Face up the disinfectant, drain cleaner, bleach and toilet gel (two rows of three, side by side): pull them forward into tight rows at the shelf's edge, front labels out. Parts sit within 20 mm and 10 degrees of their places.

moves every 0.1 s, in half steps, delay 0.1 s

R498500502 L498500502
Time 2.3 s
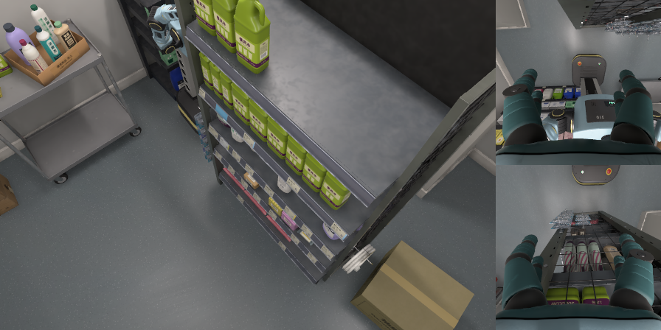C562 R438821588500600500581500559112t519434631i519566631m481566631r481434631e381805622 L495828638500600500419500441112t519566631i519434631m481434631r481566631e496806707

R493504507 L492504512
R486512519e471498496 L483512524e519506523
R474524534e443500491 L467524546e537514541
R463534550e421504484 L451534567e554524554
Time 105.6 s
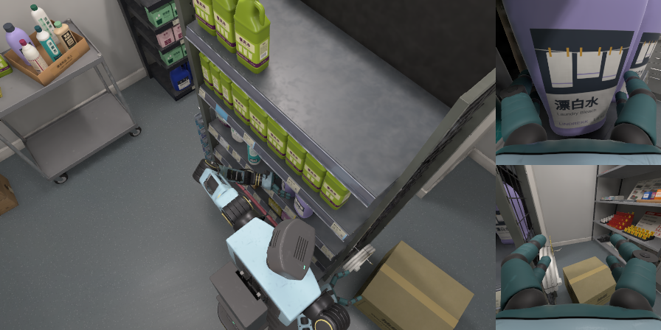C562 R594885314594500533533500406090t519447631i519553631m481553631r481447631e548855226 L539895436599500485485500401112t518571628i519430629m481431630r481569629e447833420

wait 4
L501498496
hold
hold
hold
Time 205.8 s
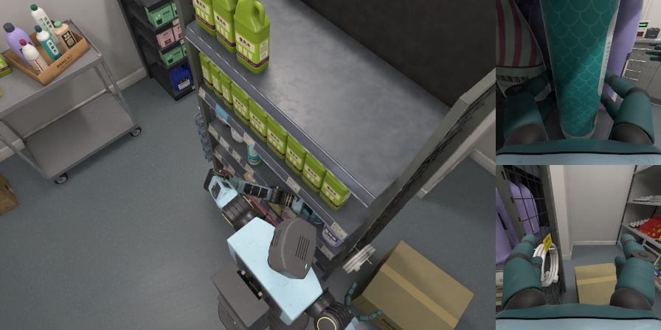C562 R606885301577500563563500423112t519433631i519567630m481567630r481433631e580831215 L572888397593500464464500407060t518537631i519462632m481462631r481538631e456846416

Lt500486497i500519496m500521496r500480496
Lt500476495i500532492m500534491r500467491
Lt500475494i500535490m500536489r500464489
L498494500
L498490500r500465490
Lm500536489
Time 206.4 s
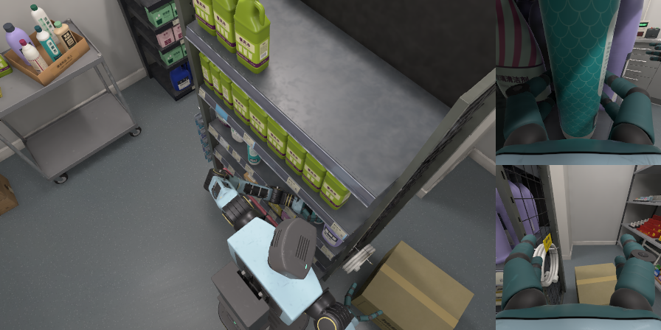C562 R606885301577500563563500423112t519433631i519567630m481567630r481433631e580831215 L572888397593500464464500407056t518536630i519464631m481464631r481536631e456846416

L498490500
hold
hold
hold
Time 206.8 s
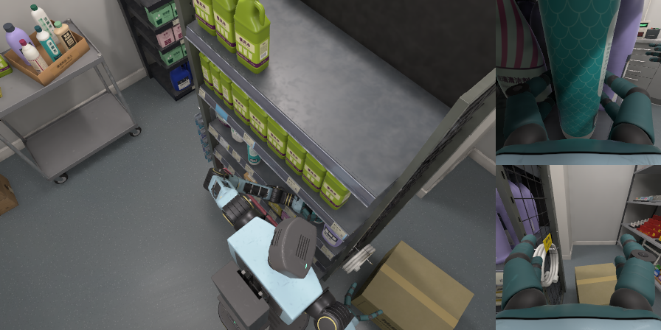C562 R606885301577500563563500423112t519433631i519567630m481567630r481433631e580831215 L572887398594500465465500406056t518536630i519464631m481464631r481536631e456846417

hold
hold
Le506490509
hold
L494496501500496500500e502486512
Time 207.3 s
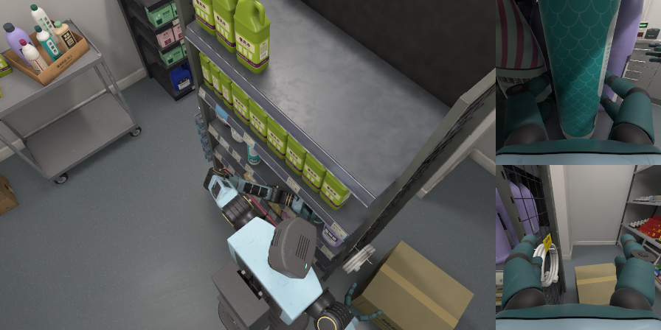C562 R606885301577500563563500423112t519433631i519567630m481567630r481433631e580831215 L572887398593500465465500407056t518536630i519464631m481464631r481536631e456845417

L489498506500490500500e488492500
L480496514500482500500e473496489
L472496522500474500500
L463494528500466500500
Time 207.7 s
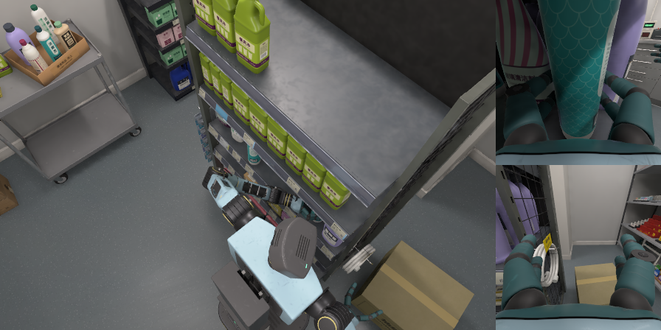C562 R606885301577500563563500423112t519433631i519567630m481567630r481433631e580831215 L570887399596500470470500404056t518536630i519464631m481464631r481536631e455844417

L458496535500458500500
L455496540500454500500
L453498540500450500500
L452498543500450500500
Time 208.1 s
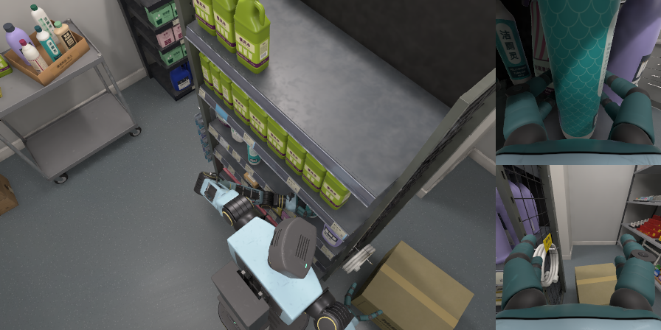C562 R606885301577500563563500423112t519433631i519567630m481567630r481433631e580831215 L564886406600500492492500400056t518536630i519464631m481464631r481536631e446844412

L450498543500450500500
L450498543500450500500
L452498543500448500500
L452498545500448500500
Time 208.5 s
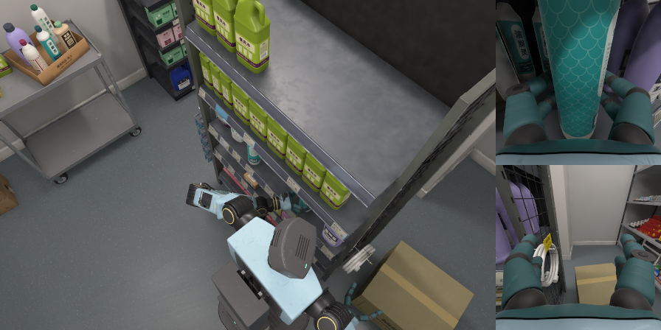C562 R606885301577500563563500423112t519433631i519567630m481567630r481433631e580831215 L557886413598500519519499402056t518536630i519464631m481464631r481536631e438847400

L452498545502448500500
L452498545502448500500
L452498545500448500500
L452498545500448500500
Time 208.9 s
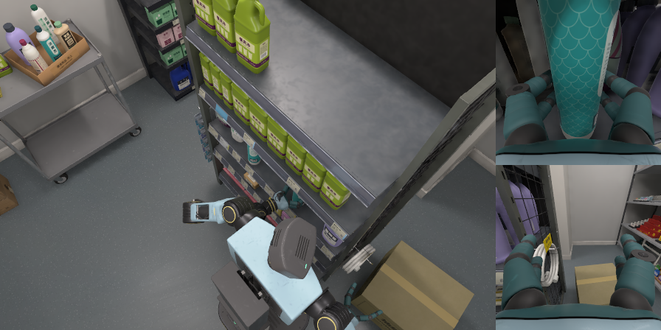C562 R606885301577500563563500423112t519433631i519567630m481567630r481433631e580831215 L549887421589500545545500411056t518536630i519464631m481464631r481536631e433852383

L452498545500448500500
L454498544500448500500
L454498544500450500500
L456498544500450500500
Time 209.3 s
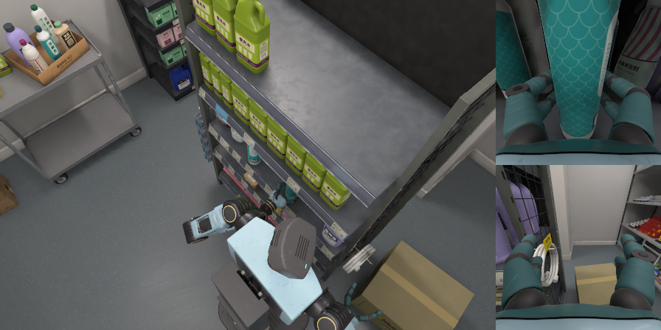C562 R606885301577500563563500423112t519433631i519567630m481567630r481433631e580831215 L541886429573500568568500427056t518536630i519464631m481464631r481536631e435857365

L456498544500450500500
L456498544500448500500
L456498544500448500500
L456498544500448500500
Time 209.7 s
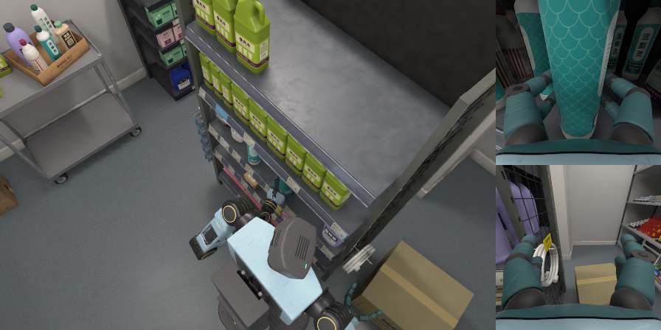C562 R606885301577500563563500423112t519433631i519567630m481567630r481433631e580831215 L534887437552500585585500448056t518536630i519464631m481464631r481536631e444861351

L456498546500450500500
L458498545500450500500e575524468
L458498545500450500500e574524481
L460498543500450498500e575522489
